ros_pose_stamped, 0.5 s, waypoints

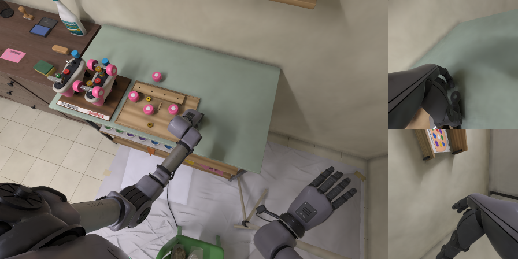R 444 -255 299, 75 -49 -44, 58 16 80, 96, tips 15 -12 123, 26 105 124, 5 106 125, -16 106 122, -40 102 103. L 512 221 -3, 1 0 -100, -100 -9 -1, 19, tips 15 -23 108, 23 -69 109, 5 -43 74, -11 -40 66, -27 -38 59. Base. Head 33 69. Camera 207 30 869, 30 20 -93, 54 -84 0
right_pose: {position: {x: 0.4440, y: -0.2553, z: 0.2989}, orientation: {x: 0.634, y: 0.566, z: 0.139, w: 0.509}}
right_gripper: {position: 0.0960}
right_thumb: {thumb_x: 0.0150, thumb_y: -0.0120, thumb_z: 0.1231}
right_index: {index_x: 0.0259, index_y: 0.1054, index_z: 0.1244}
right_middle: {middle_x: 0.0050, middle_y: 0.1062, middle_z: 0.1253}
right_ring: {ring_x: -0.0161, ring_y: 0.1062, ring_z: 0.1217}
right_little: {little_x: -0.0397, little_y: 0.1020, little_z: 0.1032}
left_pose: {position: {x: 0.5118, y: 0.2214, z: -0.0026}, orientation: {x: -0.738, y: 0.675, z: -0.005, w: 0.002}}
left_gripper: {position: 0.0187}
left_thumb: {thumb_x: 0.0153, thumb_y: -0.0227, thumb_z: 0.1081}
left_index: {index_x: 0.0230, index_y: -0.0695, index_z: 0.1094}
left_middle: {middle_x: 0.0050, middle_y: -0.0433, middle_z: 0.0744}
left_ring: {ring_x: -0.0113, ring_y: -0.0400, ring_z: 0.0662}
left_little: {little_x: -0.0270, little_y: -0.0375, little_z: 0.0594}
base: {forward: 0.0000, left: 0.0000, turn_left: 0.000}
head: {pan: 0.575, tilt: 1.201}

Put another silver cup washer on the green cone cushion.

right_pose: {position: {x: 0.4438, y: -0.2553, z: 0.2989}, orientation: {x: 0.634, y: 0.566, z: 0.139, w: 0.509}}
right_ring: {ring_x: -0.0161, ring_y: 0.1062, ring_z: 0.1218}
left_pose: {position: {x: 0.5107, y: 0.2213, z: -0.0042}, orientation: {x: -0.738, y: 0.675, z: -0.004, w: 0.001}}
left_gripper: {position: 0.0094}
left_thumb: {thumb_x: 0.0153, thumb_y: -0.0276, thumb_z: 0.1080}
left_index: {index_x: 0.0216, index_y: -0.0606, index_z: 0.1093}
left_middle: {middle_x: 0.0050, middle_y: -0.0436, middle_z: 0.0748}
left_ring: {ring_x: -0.0117, ring_y: -0.0400, ring_z: 0.0664}
left_little: {little_x: -0.0266, little_y: -0.0375, little_z: 0.0592}
head: {pan: 0.572, tilt: 1.200}
